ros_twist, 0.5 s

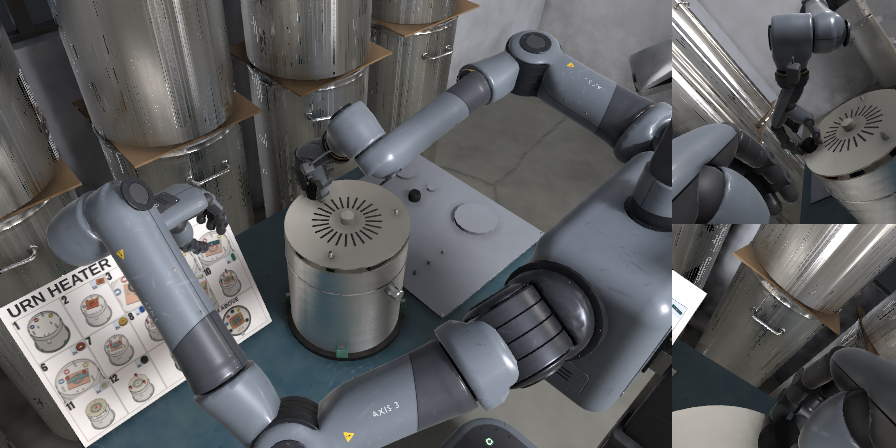R 572 112 286, -1 -1 -100, 99 -14 -1, 26, tips 16 25 123, 26 69 124, 6 67 124, -14 42 56. L 523 367 373, 10 -33 -94, -26 90 -35, 20, tips 17 -29 123, 25 -65 125, 6 -65 124, -14 -66 121. Base. Camera -51 625 991, 52 -48 -70, -67 -74 0

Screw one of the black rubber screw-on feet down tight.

right_twist: {linear: {x: -0.003, y: 0.003, z: -0.001}, angular: {x: 0.01, y: 0.01, z: 1.96}}
right_gripper: {position: 0.034}
right_thumb: {thumb_x: 0.001, thumb_y: -0.007, thumb_z: 0.000}
right_index: {index_x: 0.000, index_y: 0.006, index_z: 0.000}
right_middle: {middle_x: 0.000, middle_y: 0.009, middle_z: 0.001}
right_ring: {ring_x: 0.000, ring_y: -0.002, ring_z: 0.007}
left_twist: {linear: {x: 0.000, y: 0.000, z: 0.000}, angular: {x: 0.00, y: 0.00, z: 0.00}}
left_gripper: {position: 0.020}
left_thumb: {thumb_x: 0.000, thumb_y: 0.000, thumb_z: 0.000}
left_index: {index_x: 0.000, index_y: 0.000, index_z: 0.000}
left_middle: {middle_x: 0.000, middle_y: 0.000, middle_z: 0.000}
left_ring: {ring_x: 0.000, ring_y: 0.000, ring_z: 0.000}
cmd_vel: {linear: {x: 0.000, y: 0.000}, angular: {z: 0.002}}
